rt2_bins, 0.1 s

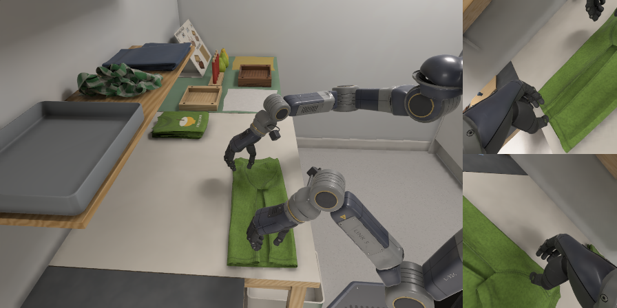R 600 -243 869, 0 0 -100, 98 21 0, 37, tips 15 21 125, 21 73 126, 4 73 125, -13 73 122, -27 75 109. L 510 74 880, 0 0 -100, -98 18 0, 25, tips 15 -27 124, 21 -67 126, 4 -67 125, -12 -67 122, -28 -69 109. Base. Camera 545 588 1505, 9 -81 -57, -100 -9 -2

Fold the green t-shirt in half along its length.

0 128 136 131 128 128 137 166 128 129 128 128 128 128 128 128 128 128 127 128 128 128 128 126 128 128 128 128 117 188 128 128 128 128 128 128 128 128 128 128 128 128 128 128 128 128 128 128
